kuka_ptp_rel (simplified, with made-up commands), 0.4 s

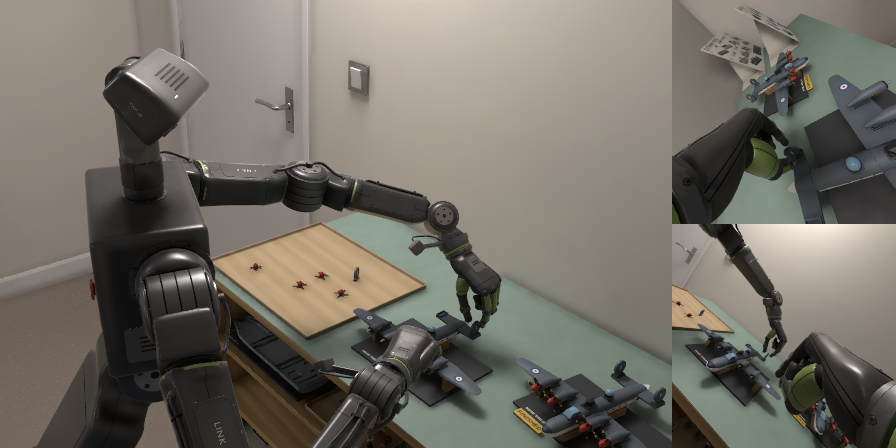R joints 3 51 -19 126 65 -25 -14, 440 -136 158, 45 47 -76, 55 53 65, 0, tips 21 44 80, 18 48 124, 6 44 74, -10 40 66, -22 38 59. L joints 80 10 -97 33 128 -48 -58, 662 47 84, 3 -8 -100, -44 89 -9, 9, tips 15 -30 125, 15 -64 126, 6 -44 74, -10 -41 65, -21 -39 60. Torso joints 459. Base. Camera -28 -1123 969, 28 85 -45, 95 -31 1

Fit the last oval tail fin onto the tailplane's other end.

R: PTP_REL {A1 -0.06, A2 -0.08, A3 -0.09, A4 -0.07, A5 -0.07, A6 0.08, A7 -0.12}
L: PTP_REL {A1 4.45, A2 13.24, A3 -4.88, A4 19.62, A5 -2.19, A6 6.51, A7 10.33}
L: SET_ring({ring_x 0.0, ring_y 1.1, ring_z 1.0})
SET_torso({t1 1.1})
